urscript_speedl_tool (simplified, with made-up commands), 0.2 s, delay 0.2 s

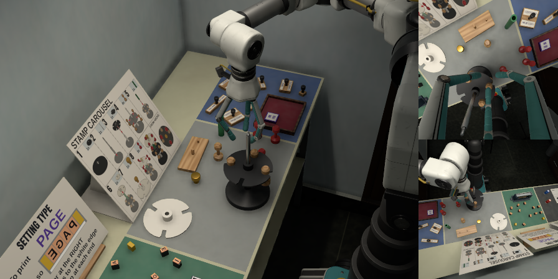R 49 980 1014, 0 100 0, 97 0 24, 40, tips 0 -26 199, 23 14 200, -23 13 199. Base. Camera 1140, -3 70 71, 100 4 0

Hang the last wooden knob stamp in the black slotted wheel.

speedl(in_tool([0.116, -0.045, 0.148, -0.01, 0.03, -0.50]), a=5)
rq_move(196)
set_thumb([0.000, 0.000, 0.000])
set_index([0.000, 0.000, 0.000])
set_middle([0.000, 0.000, 0.000])
set_base([0.000, 0.000, 0.00])
